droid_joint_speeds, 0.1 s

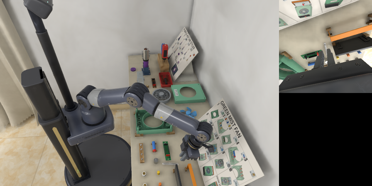R joints 54 69 30 -8 96 -31, 392 -502 842, -27 12 -96, -38 -92 -1, 13. Torso joints 425. Base. Camera 3 -875 1764, 29 67 -68, 90 -43 -3

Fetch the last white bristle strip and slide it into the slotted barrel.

[0.08, -0.16, 0.56, 0.06, -0.36, 0.27, 0.88, 0.000, 0.000, 0.000, 0.00]
